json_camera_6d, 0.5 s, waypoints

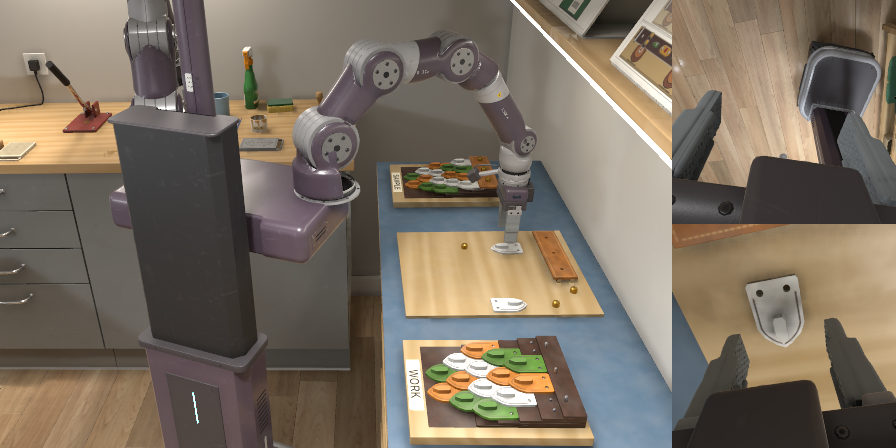R 396 13 1610, 1 88 47, -2 47 -88, 62. L -423 -297 1810, 3 88 48, 92 16 -35, 94. Base. Camera 849, -3 -88 -47
{"right": {"position": [0.396, 0.013, 1.610], "rotation": [1.000, -0.002, -0.027, -0.023, 0.475, -0.880], "gripper": 0.062}, "left": {"position": [-0.423, -0.297, 1.810], "rotation": [0.387, -0.448, 0.806, 0.922, 0.162, -0.352], "gripper": 0.094}, "base": [0.000, 0.000, 0.000]}

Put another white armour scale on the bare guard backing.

{"right": {"position": [0.392, 0.044, 1.633], "rotation": [1.000, -0.002, -0.028, -0.023, 0.475, -0.879], "gripper": 0.030}, "left": {"position": [-0.423, -0.296, 1.811], "rotation": [0.387, -0.448, 0.806, 0.922, 0.161, -0.353], "gripper": 0.094}, "base": [0.000, 0.000, 0.001]}
